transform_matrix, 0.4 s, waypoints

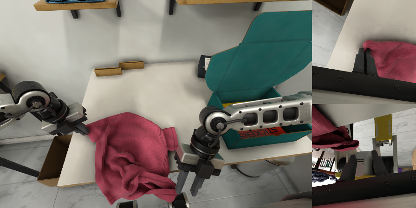R 160 -102 817, -54 35 -77, -21 -94 -28, 35. L 389 217 808, 6 -19 -98, 27 -94 19, 3. Base. Head -8 50. Camera 116 -11 1248, 64 -9 -77, -14 -99 0
right matrix: 0.816 -0.209 -0.538 0.160 -0.011 -0.937 0.348 -0.102 -0.577 -0.278 -0.768 0.817; gripper: 0.035
left matrix: 0.961 0.270 0.056 0.389 0.275 -0.943 -0.186 0.217 0.002 0.194 -0.981 0.808; gripper: 0.003
base: 0.000 0.000 0.000
head: -0.139 0.874

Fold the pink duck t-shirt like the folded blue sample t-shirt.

right matrix: 0.817 -0.211 -0.537 0.164 -0.013 -0.937 0.349 -0.116 -0.577 -0.278 -0.768 0.839; gripper: 0.036
left matrix: 0.946 0.315 0.070 0.407 0.323 -0.928 -0.187 0.221 0.006 0.200 -0.980 0.806; gripper: 0.000
head: -0.135 0.872
